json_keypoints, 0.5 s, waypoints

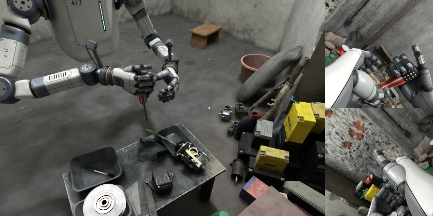R 397 90 575, 17 99 -1, 99 -17 1, 0, tips 65 95 80, 22 50 76, 5 50 78, -12 49 81, -30 60 84. L 394 82 514, 18 -98 0, -98 -18 -6, 54, tips 15 -15 124, 22 -89 125, 4 -79 125, -13 -79 122, -28 -81 110. Camera 901 -217 916, -64 42 -64, 56 83 -2
{"right": {"points": [376.3, -27.9, 576.0, 386.9, 92.0, 575.1, 406.6, 88.6, 575.3], "thumb": [64.6, 95.4, 79.8], "index": [22.2, 50.1, 76.5], "middle": [5.0, 50.4, 78.4], "ring": [-11.9, 49.4, 80.5], "little": [-30.4, 59.9, 83.6]}, "left": {"points": [372.5, 199.5, 513.9, 358.2, 74.9, 511.2, 430.4, 88.2, 515.9], "thumb": [15.3, -15.4, 124.2], "index": [21.5, -89.1, 124.6], "middle": [3.6, -78.8, 125.0], "ring": [-12.9, -79.1, 121.7], "little": [-27.5, -81.1, 109.6]}}

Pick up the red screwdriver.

{"right": {"points": [376.4, -28.1, 576.6, 387.2, 91.8, 575.8, 406.9, 88.4, 576.0], "thumb": [64.2, 95.6, 79.9], "index": [22.2, 49.1, 73.3], "middle": [5.0, 49.4, 75.4], "ring": [-11.9, 47.8, 77.5], "little": [-30.2, 58.4, 82.2]}, "left": {"points": [366.6, 231.4, 513.1, 352.6, 106.8, 510.6, 423.8, 119.8, 515.2], "thumb": [15.4, -13.3, 124.2], "index": [21.4, -80.8, 125.5], "middle": [3.7, -80.5, 124.9], "ring": [-12.8, -80.7, 121.7], "little": [-27.9, -82.6, 109.6]}}
